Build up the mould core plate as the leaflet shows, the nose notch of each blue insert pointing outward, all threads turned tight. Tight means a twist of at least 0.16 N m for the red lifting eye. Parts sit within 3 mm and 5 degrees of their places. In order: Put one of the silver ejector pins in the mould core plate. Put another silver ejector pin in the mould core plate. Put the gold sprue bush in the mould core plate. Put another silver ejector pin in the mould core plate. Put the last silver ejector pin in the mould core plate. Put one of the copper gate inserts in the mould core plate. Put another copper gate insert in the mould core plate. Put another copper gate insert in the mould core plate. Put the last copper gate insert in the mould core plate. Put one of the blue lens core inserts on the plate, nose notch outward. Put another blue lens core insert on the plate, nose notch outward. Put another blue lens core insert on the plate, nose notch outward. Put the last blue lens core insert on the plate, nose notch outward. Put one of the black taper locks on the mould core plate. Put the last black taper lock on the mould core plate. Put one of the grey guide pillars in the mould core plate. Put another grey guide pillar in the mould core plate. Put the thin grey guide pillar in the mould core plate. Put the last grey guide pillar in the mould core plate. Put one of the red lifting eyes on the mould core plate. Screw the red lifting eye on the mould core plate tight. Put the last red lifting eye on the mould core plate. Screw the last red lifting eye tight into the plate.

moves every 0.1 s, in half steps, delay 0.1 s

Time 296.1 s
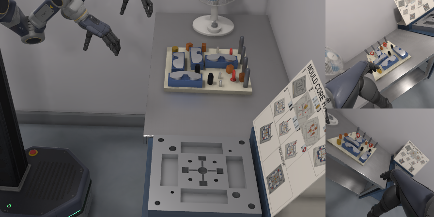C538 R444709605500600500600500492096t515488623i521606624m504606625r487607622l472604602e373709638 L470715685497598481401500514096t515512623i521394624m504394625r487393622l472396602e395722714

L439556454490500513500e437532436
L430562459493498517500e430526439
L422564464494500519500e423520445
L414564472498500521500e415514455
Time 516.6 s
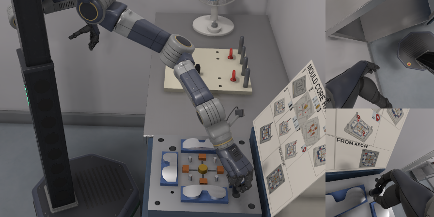C538 R556746477500600500568500427016t516530624i524561626m506561625r490543556l478542551e511688566 L408755695433573487435434463096t515512623i521394624m504394625r487393622l472396602e353709669

R500502500
R499504497
R499504497
R498506499t502518495i498486495m500495499
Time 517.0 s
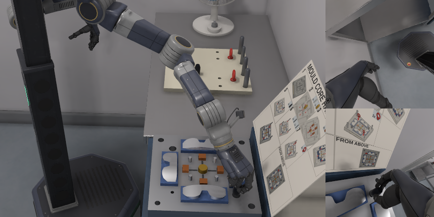C538 R556747476500600500568500427016t516530624i524561626m506561625r490543556l478542551e511688566 L408755695433573487435434463096t515512623i521394624m504394625r487393622l472396602e353709669

R497506501
R497504501
R499502502
R497502501
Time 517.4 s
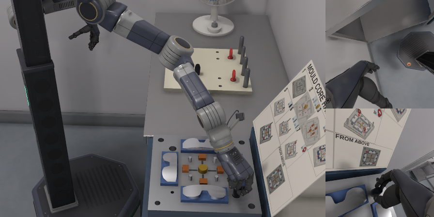C538 R557749476500600500568500427016t515530625i525561626m507561625r490543556l478542551e510689565 L408755695433573487435434463096t515512623i521394624m504394625r487393622l472396602e353709669

R497502501
R499504502
R497506501
R497506503
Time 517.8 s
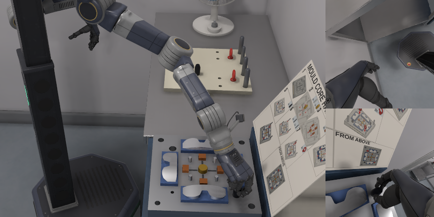C538 R557750476500600500568500427016t515530625i525561626m507561625r490543556l478542551e510690565 L408755695433573487435434463096t515512623i521394624m504394625r487393622l472396602e353709669

R497506503
R499506502
R497508501
R497508501
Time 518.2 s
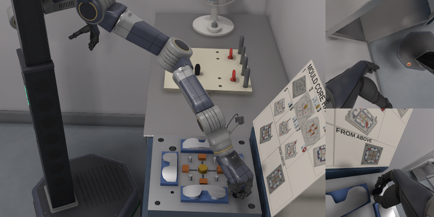C538 R557752476500600500568500427016t515530625i525561626m507561625r490543556l478542551e509691565 L408755695433573487435434463096t515512623i521394624m504394625r487393622l472396602e353709669

R497508501
R497504501
Rt504518494
hold
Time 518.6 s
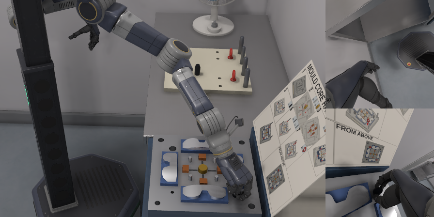C538 R557754476500600500568500427016t515530625i525561626m507561625r490543556l478542551e509691564 L408755695433573487435434463096t515512623i521394624m504394625r487393622l472396602e353709669

hold
R497500501t502509498i498493498m500497499
R497502501t499500500i500499500m500500501
Rt500499500i500502500m500502500
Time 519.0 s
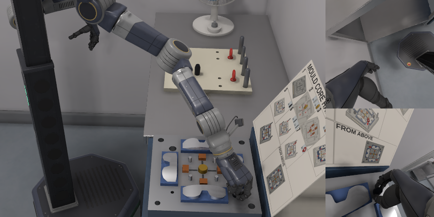C538 R557754476500600500568500427016t515530625i525561626m507561625r490543556l478542551e509691564 L408755695433573487435434463096t515512623i521394624m504394625r487393622l472396602e353709669

R497498501t500498500i500503500m500503500
R497484501t500497500i500504500m500504500
R499466504t500493500i500509500m500509500r500499502l500499501
R497448512500498500500t500492500i499509500m500509500r500499504l500500503e516480519
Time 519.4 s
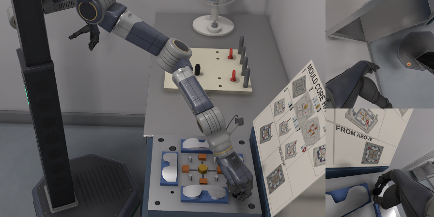C538 R557752476500600500568500427023t515527625i525565626m507565626r490543556l478542551e509691564 L409755695433573487435434462096t515512623i521394624m504394625r487393622l472396602e353709669

R494440526500496500500t500496500l500499503e519480529
R492450557500488500500r500499506l501498506e514494557
R488468588500480500500e507510578
R487482602500478500500r500499505l500500503e500518586
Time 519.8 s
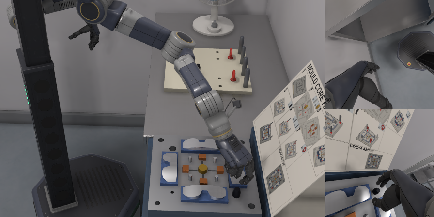C538 R556741485500600500573500432037t515521625i524573626m507573626r490541562l478540556e512688572 L408755695433573487435434462096t515512623i521394624m504394625r487393622l472396602e353709669

R486488604500478500500l500500502e492520585
R486494604502478501500m500499500e484520582
R486496604502478501500e479520580
R485500606502476501500e473522578
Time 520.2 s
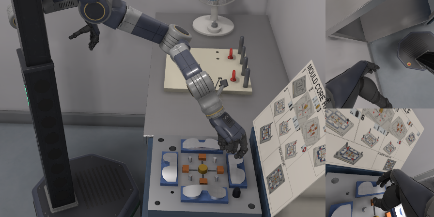C538 R553739508501600499583499445036t515521625i524573626m507573626r490540566l478540559e510693592 L409755695433573487435434463096t515512623i521394624m504394625r487393622l472396602e353709669

R485500606501476503500l501500501e468520575
R486502604501478503500e462518573
R488502605502478501500e456518571
R487502607502476501500e451516569
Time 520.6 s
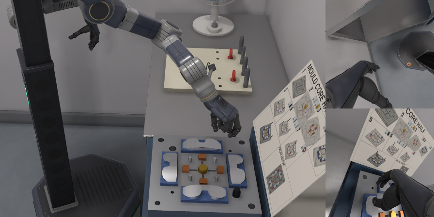C538 R550739532500600499592500460036t515521625i524573626m507572626r490540566l479539560e503697609 L408755695433573487435434463096t515512623i521394624m504394625r487393622l472396602e353709669

R486502604502476501500e446514565
R487502602502478501500e442510563
R486504604502478501500e439508560
R488502605500476500500e436506556
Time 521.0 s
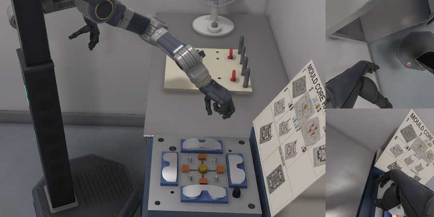C538 R548740555500600500597500477036t515521625i524573626m507572626r490540566l479539560e490701624 L408755695433573487435434463096t515512623i521394624m504394625r487393622l472396602e353709669

R489502603500476500500e434502551
R489502603502478501500e435498545
R487502602502478501500e434496540
R487500602502478501500e433494538
